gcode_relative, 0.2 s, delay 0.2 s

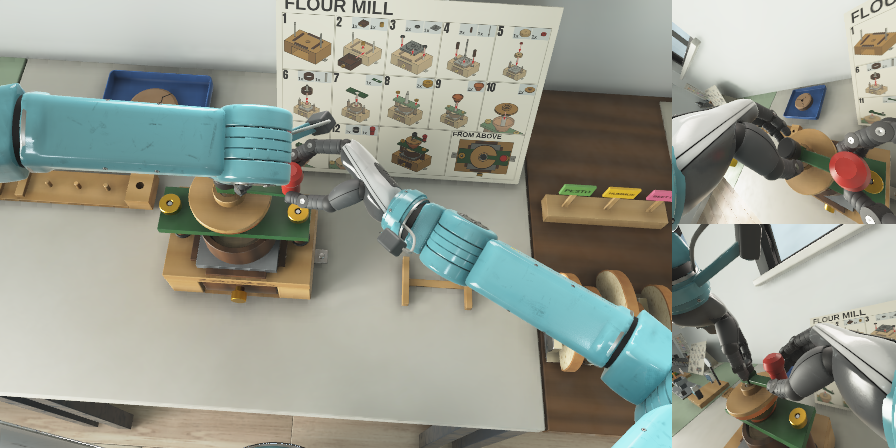R 479 -58 256, -1 91 -41, 97 11 22, 23, tips 15 26 125, 24 67 125, 7 62 126. L 480 30 262, 0 -1 -100, -64 -77 0, 41, tips 15 -19 125, 24 -76 125, 7 -75 125. Base. Camera 118 -123 918, 42 1 -91, 6 -100 2

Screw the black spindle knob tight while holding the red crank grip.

T1 G91 G1 X0.0 Y0.0 Z0.0 A0.0 B0.0 C0.0 S20.8
T2 G91 G1 X0.6 Y0.3 Z0.3 A-0.3 B-0.3 C0.8 S25.4
T2 M100 (thumb) 0.2 -4.4 0.0
T2 M100 (index) 0.1 -3.5 0.2
T2 M100 (middle) 0.0 3.6 0.1
